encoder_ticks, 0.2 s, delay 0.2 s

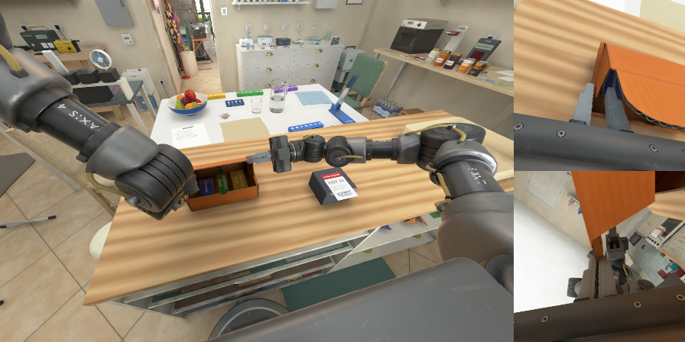R joints 83 50 -107 106 13 36 26, 511 -94 194, -1 100 0, -63 -1 -78, 2. L joints 122 -1 -128 135 -73 -36 48, 511 121 137, 72 1 -69, 4 -100 2, 18. Torso joints 690. Base. Head -14 46. Camera 128 -20 546, 67 -17 -72, -24 -97 0
2989,2621,828,3253,2197,2454,2341,2,3441,2040,594,3587,1223,1642,2589,18,690,0,0,2048,1889,2572

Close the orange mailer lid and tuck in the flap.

2987,2621,829,3250,2199,2457,2342,0,3565,2219,639,3543,1347,1984,2578,38,689,0,0,2048,1891,2572
